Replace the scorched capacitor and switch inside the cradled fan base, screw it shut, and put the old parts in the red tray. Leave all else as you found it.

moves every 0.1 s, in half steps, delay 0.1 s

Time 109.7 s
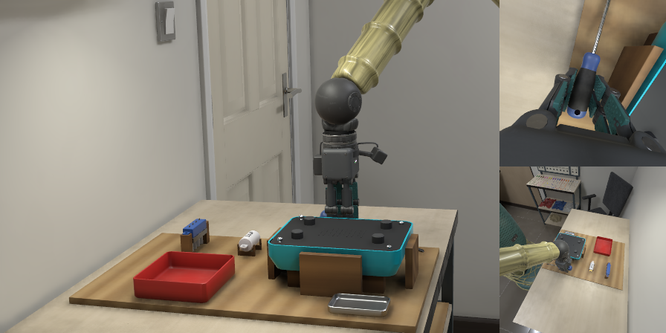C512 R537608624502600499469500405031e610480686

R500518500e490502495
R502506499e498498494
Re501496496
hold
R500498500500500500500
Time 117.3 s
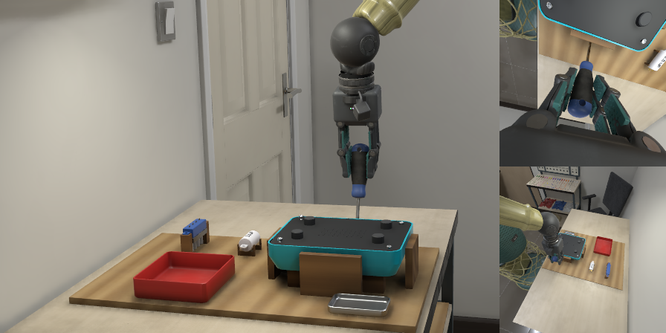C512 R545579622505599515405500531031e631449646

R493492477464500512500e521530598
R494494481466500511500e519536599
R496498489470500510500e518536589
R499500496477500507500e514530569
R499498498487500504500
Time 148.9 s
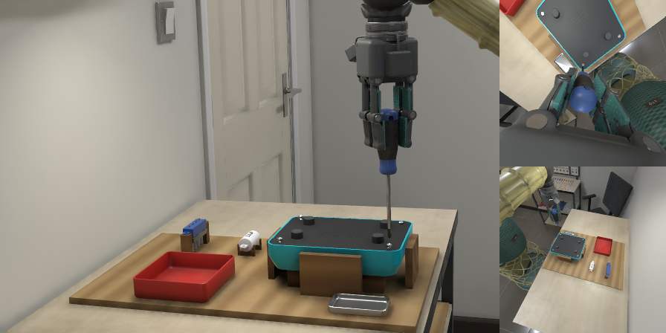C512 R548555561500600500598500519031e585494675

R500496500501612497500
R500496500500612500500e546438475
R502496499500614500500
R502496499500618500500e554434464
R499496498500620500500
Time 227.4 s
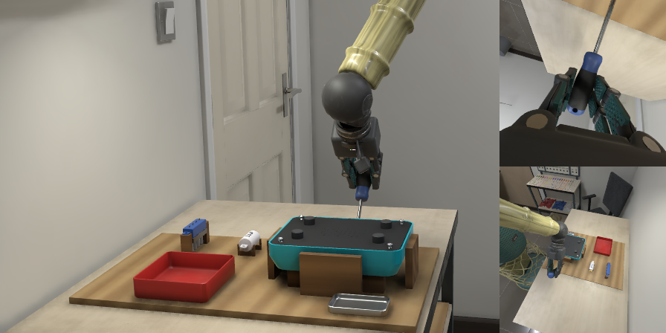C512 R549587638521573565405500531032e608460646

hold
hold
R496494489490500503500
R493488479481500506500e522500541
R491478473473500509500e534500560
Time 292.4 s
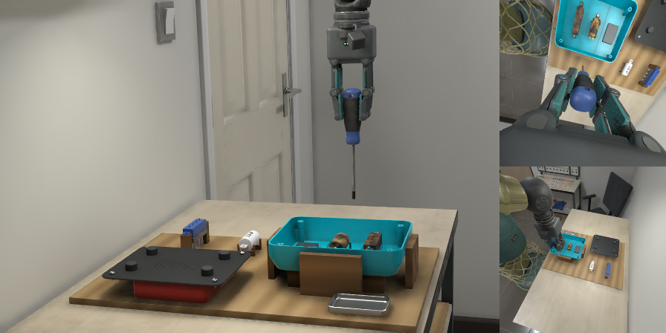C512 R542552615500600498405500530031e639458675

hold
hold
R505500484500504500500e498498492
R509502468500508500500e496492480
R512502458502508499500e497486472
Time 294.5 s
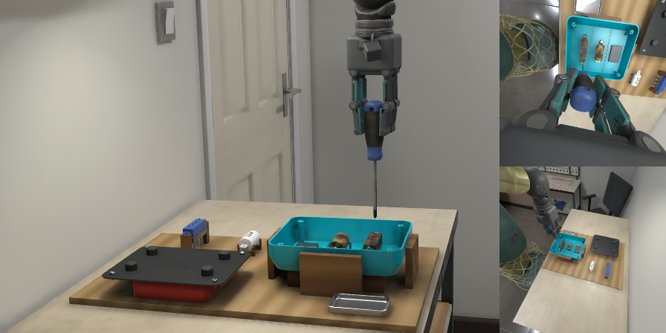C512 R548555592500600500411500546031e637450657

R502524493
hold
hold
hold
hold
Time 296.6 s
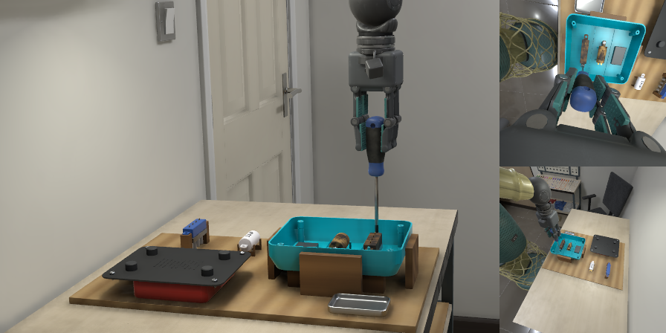C512 R548562591500600500411500546031e634451656

R498506501497390499500e450560594
R498506501497384499500e448566588
R499506498497384499500e451566577
R499506496497386499500e453566570
R499506498498384501500e453568563
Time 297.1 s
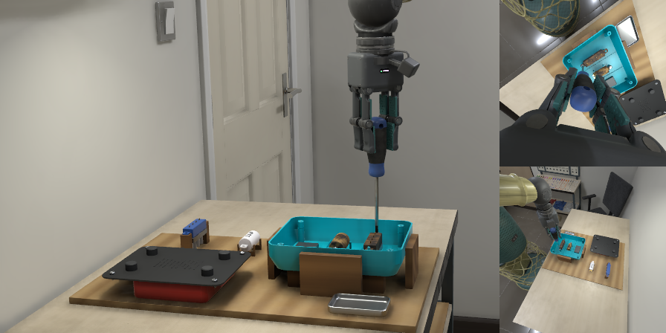C512 R548562591500600500413500451031e622465676

R499506498498384501500e456568558
R499506498498384501500
R499506498498384501500e460566546
R501506497496386499500
R499506498496386499500e465566541
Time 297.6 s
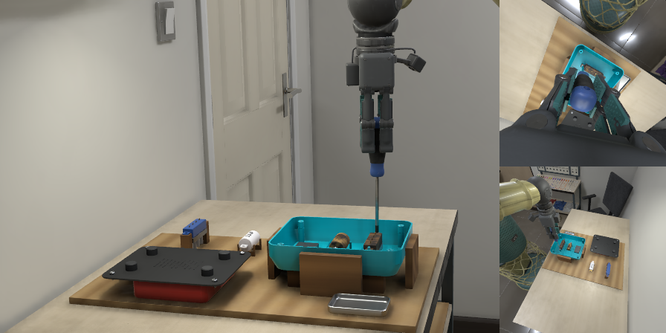C512 R548562590500600501492501400031e611481689

R501506497496386499500e464568537
R501506497496388499500
R501506497496390499500e469560529
R502506499497390499500
R500506500497390499500e469560522
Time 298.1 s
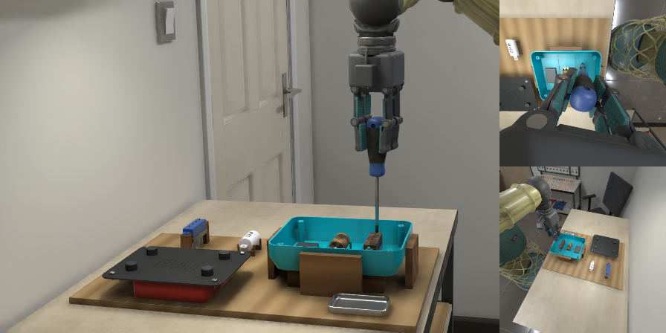C512 R548562590499600501588501452031e603496696

R499506498497390499500
R499506498497388499500e471558516
R499506498497388499500e473558515
R500506500498390501500e475556512
R500506500498390501500
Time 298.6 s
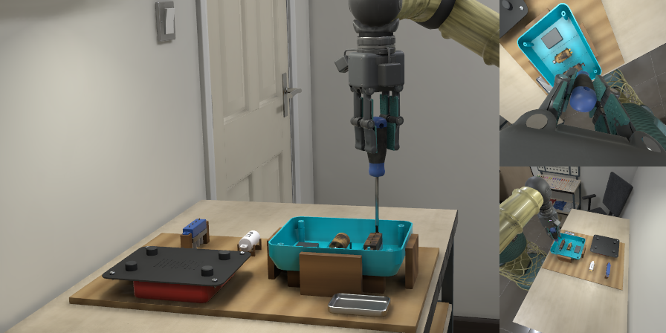C512 R548562590500600501591500542031e595509700

R499506498498388501500e476552510
R499506498498390501500
R499506498496390499500e478554509
R499506498496392499500e478556509
R499506498496408499500
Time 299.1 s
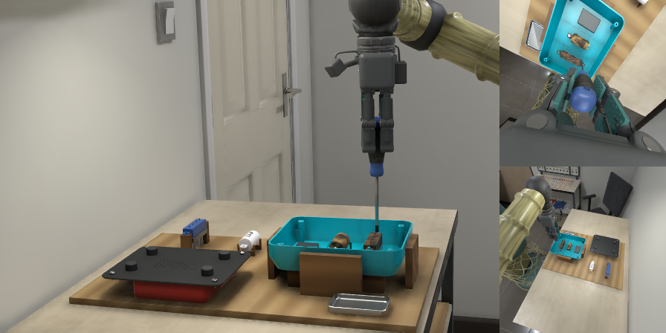C512 R548562591500600501500499600031e589521701

R499506498496448501500
hold
hold
R499506498497500499500
R499502498
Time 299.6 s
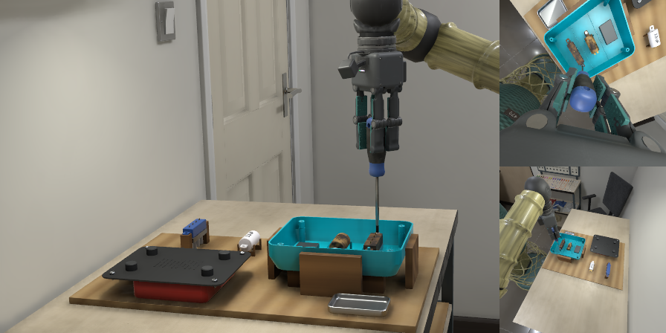C512 R548562591499600501459499591031e587526702

R499490498e500502500
R499480498497516499500e504492499
R499482498497558499500e513474500
R500492500500594500500e521460500
R502496499502606499500e525452498
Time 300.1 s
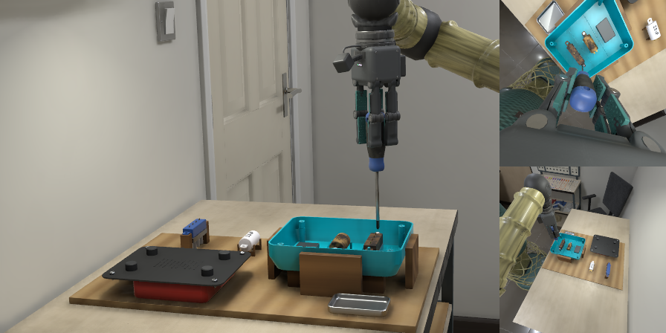C512 R548559590500600499477501597031e588524702

R500496500502606499500e524454496
R500496500500608500500
R500498500500608500500e526454496
R500496500500608500500
R500496500500606500500e527454493
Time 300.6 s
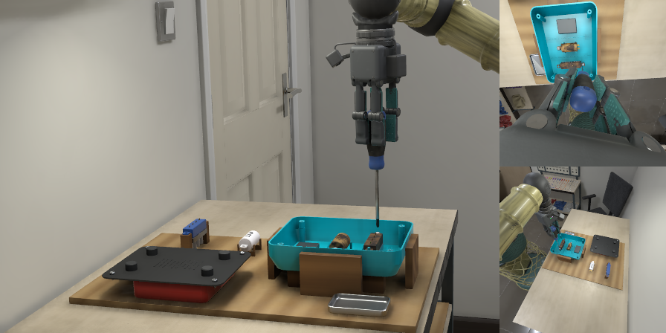C512 R548558591500600500570500571031e595511701

R500496500499608498500e526456490
R500496500501608497500e525454488
R500496500502608499500
R500498500500610500500e532448483
R502496499500612500500e530452482
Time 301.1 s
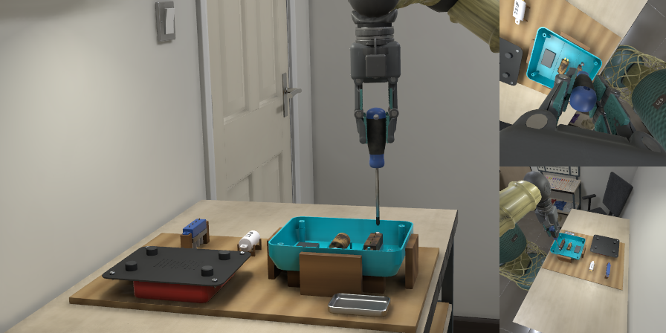C512 R548558591500600500598500478031e602497697

R500496500500612500500
R499496498500610500500e534446474
R501496497502612499500
R500496500499614498500e536444467
R500496500499614498500e537446465
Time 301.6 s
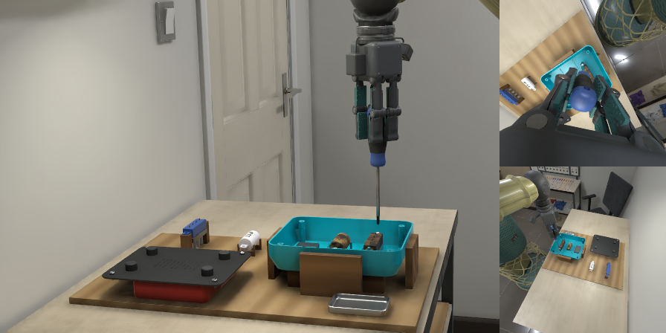C512 R548557591500600500528500404031e612483691

R501496502500616500500e541442457
R500496500502618499500e545438450
R500496500502620499500e545436444
R500496500500618500500
R500496500500618500500e549436430
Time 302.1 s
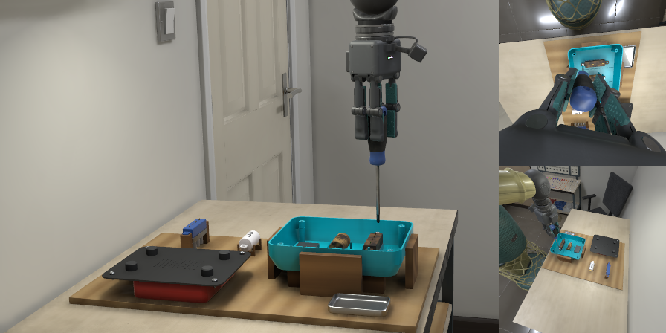C512 R548557591500600500427500431031e623467679

R502496499500618500500e546440422
R500496500502610499500e546446420
R500498500502570499500
R500498500500524500500
hold
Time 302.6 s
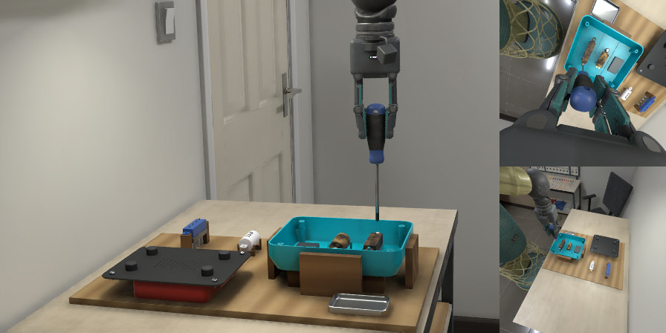C512 R548556591500600500402500520031e634452660

hold
R501508496
R501514496503500501500
R501518497
R501518497
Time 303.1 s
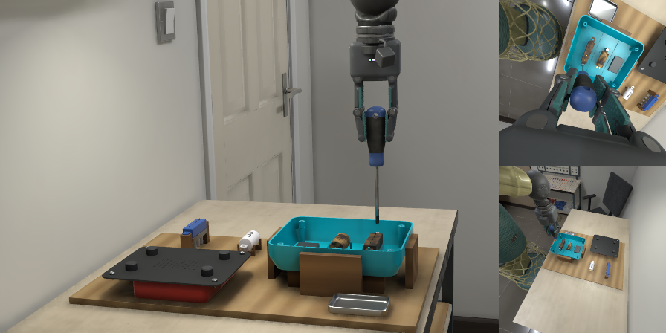C512 R548558591500600500402500522031e634452659

R500516500e489506506
R500512500e490506509
R500510500e495502504
R500506500500490500500
R499506498500450500500
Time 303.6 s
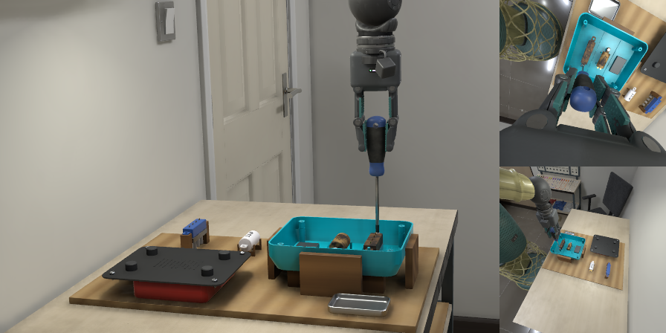C512 R548561590500600500402500522031e632453659

R497506499500406500500e459548570
R496506501498384501500e448566588
R496506501498382501500e449570584
R497504499498380501500
R499504496498380501500e453566563
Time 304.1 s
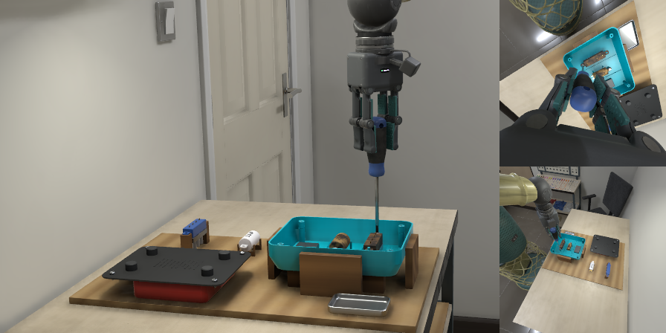C512 R548562591500600500411500454031e622465675

R499504496498380501500e454568559
R499504496498380501500e456570554
R499504498498384501500
R501504497498386501500e463564541
R501504497498386501500
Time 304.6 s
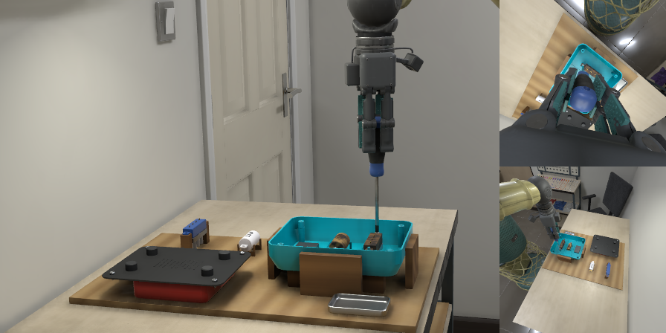C512 R548562590500600501513501401031e611481688

R499504498497386499500e465564534
R499504498497386499500
R501504497497388499500e469560529
R502504499498388501500
R500504500497390499500e471556522
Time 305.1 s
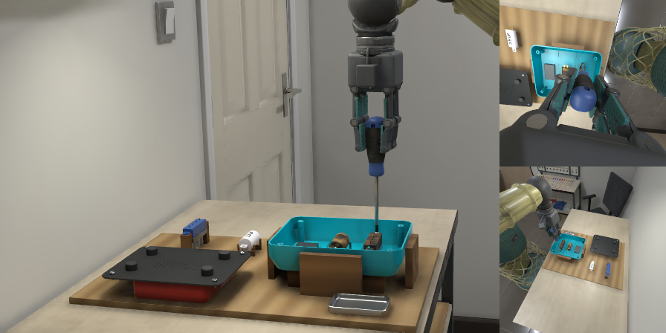C512 R548562590500600501593501463031e602496696

R500504500497392499500e471558520
R499504498498392501500
R499504498498392501500e475552514
R499504498498392501500
R498504501498392501500e476552512
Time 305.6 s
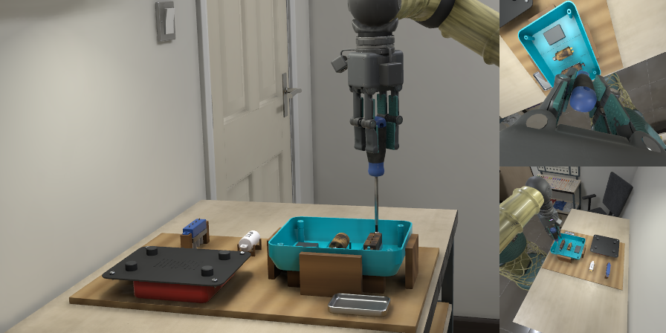C512 R548561590500600501580499560031e595509700

R500504500496392501500
R500504500497392503500e480550511
R497504499496394501500
R497504499498396501500e480546504
R499504498498426501500
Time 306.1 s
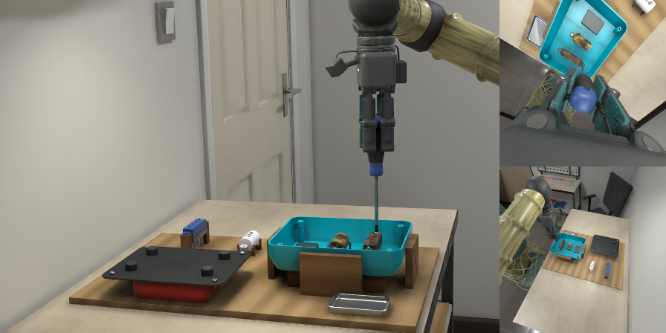C512 R548561591500600501491499600031e589521702

R499504498498466501500
hold
hold
R499492498
R499482498498508501500
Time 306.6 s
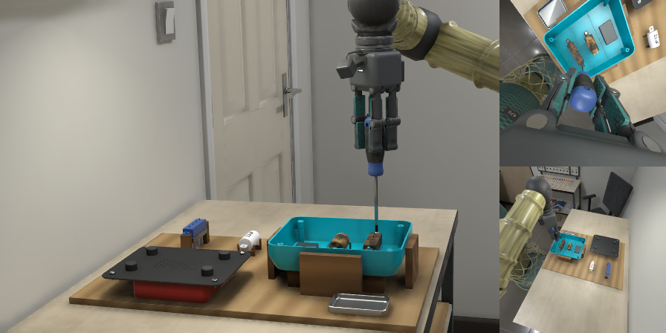C512 R548561591500600501458499591031e587525702

R501482497498546501500e510480499
R502490499500588500500e516466499
R500496500500604500500e522456497
R499496498500606500500
R501496497500606500500e523454495
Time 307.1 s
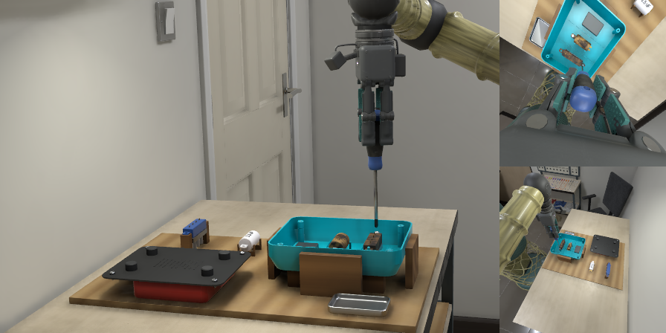C512 R548559591500600500511500599031e591518702

R502496499500608500500
R500498500499608498500e525456494
R500496500500608500500e525456492
R500496500500608500500
R502496499500608500500e529452486
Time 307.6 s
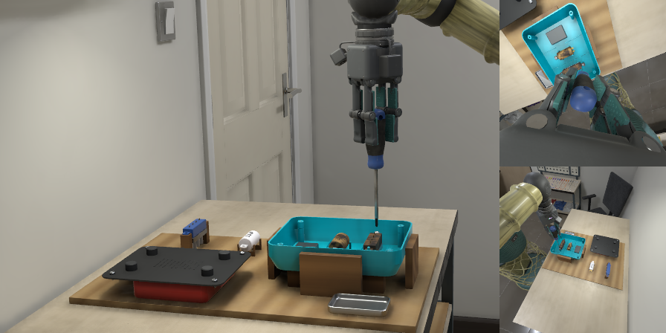C512 R548558591500600500590500544031e598505700

R501496497500606500500
R499496498500608500500e528450483
R500496500499612498500
R502498499499614498500e533448477
R502496499500612500500
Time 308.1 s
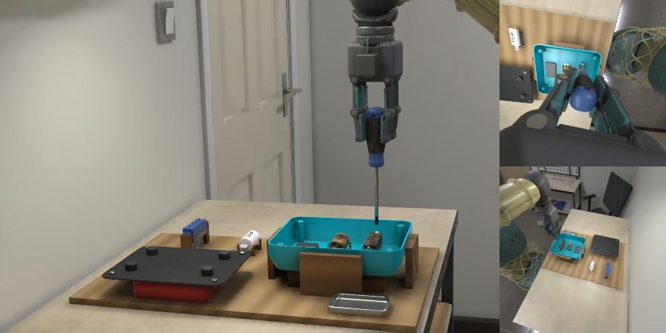C512 R548558590500600500589500455031e606491695

R499496498500612500500e534444470
R499496498500612500500e533444466
R500496500502614499500e538442461
R500496500500618500500
R502496499500618500500e545438450
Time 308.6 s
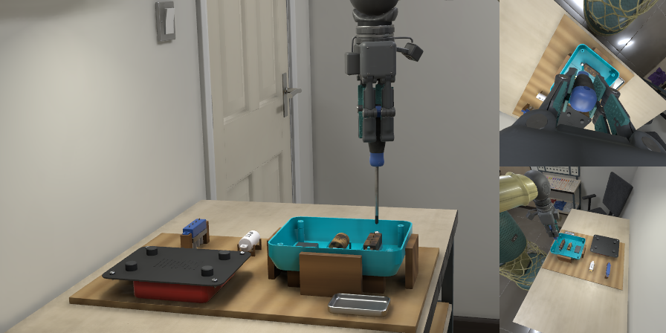C512 R548557590500600500493500400031e616476687

R502496499500618500500
R500496500500618500500e547438437
R499494498500618500500
R499496498500618500500e548442421
R500496500500616500500
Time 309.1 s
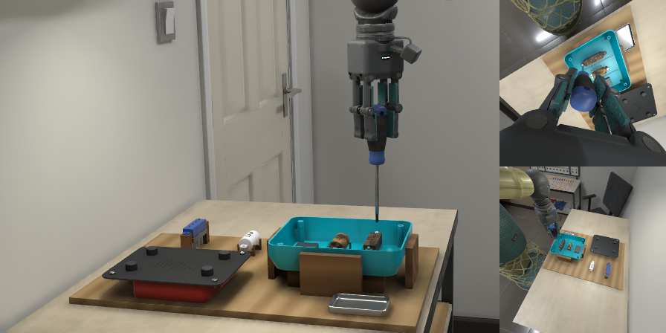C512 R548556590500600500412500453031e628459670

R500496500500584500500e534460436
hold
R501500502500506500500
R501502502
hold
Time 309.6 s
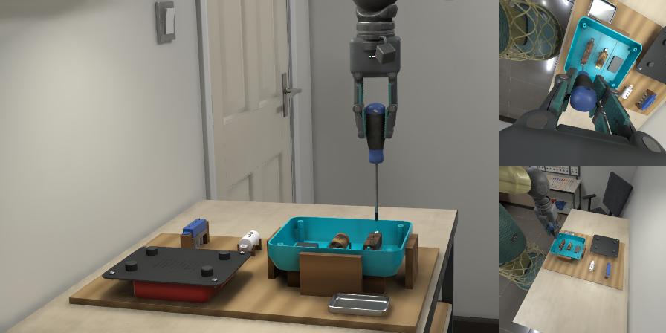C512 R548556590500600500402500522031e635451657

R501504497
R499512503
R499518503
R500518500
R500516500
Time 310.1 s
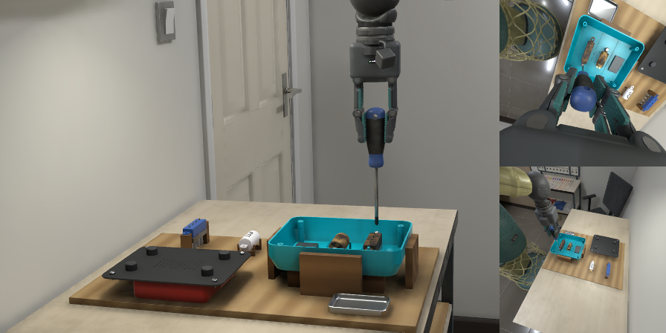C512 R548558591500600500402500522031e635451657

R500514500
R500510500
R500508500502498499500
R501506497502464499500e481520531
R499506498500418500500
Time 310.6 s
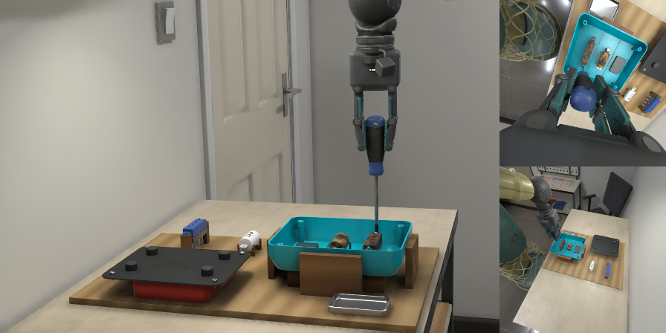C512 R548561591500600500402500521031e633451656

R499506503499388498500e451562589
R498506501497382499500
R499506498500382500500e450568579
R499504496500380500500
R499504498497380499500e452570566
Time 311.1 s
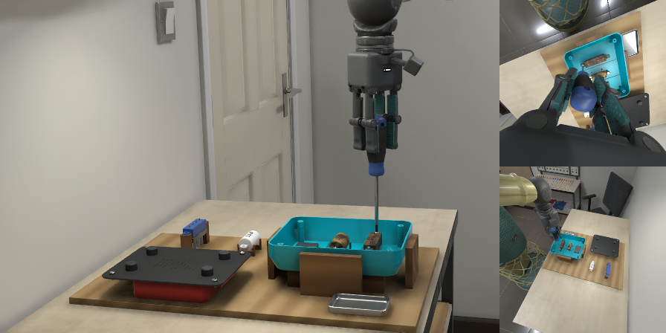C512 R548561591500600501426500433031e622465676

R499504498497382499500e454570561
R500504500498384501500
R499504498498386501500e460566546
R499504498497386499500
R500504500497386499500e464564537
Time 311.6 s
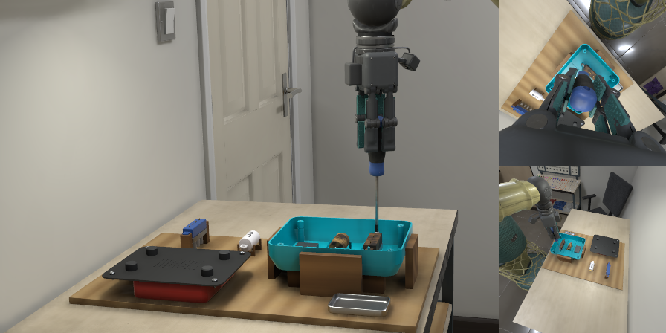C512 R548561591500600501516501401031e611482689

R502504499498386501500
R502504499498386501500e467560527
R500504500497388499500
R500504500497390499500e469560522
R500504500498392501500
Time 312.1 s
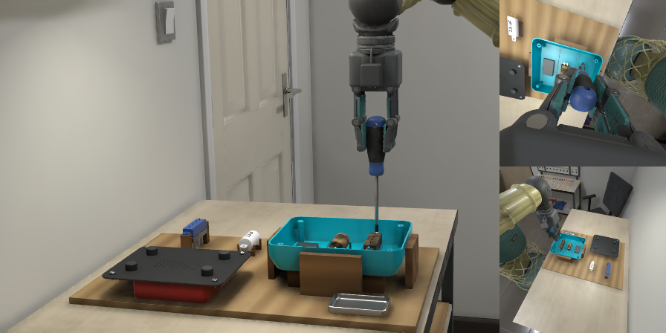C512 R548561591499600501594501467031e602497697

R499504498498392501500e473554515
R499504498500392500500
R500504500498392501500e475552512
R500504500498392501500
R500504500498390501500e474554510
